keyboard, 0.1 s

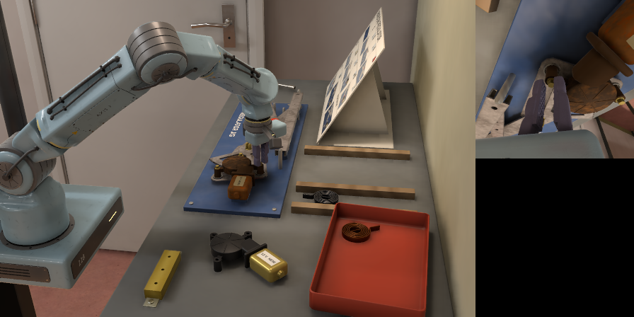R 26 674 1304, 0 100 0, -79 0 -61, 12. Base. Camera 727, -2 46 89, 100 4 0

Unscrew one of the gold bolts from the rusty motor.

> a1 w1 e11 z11
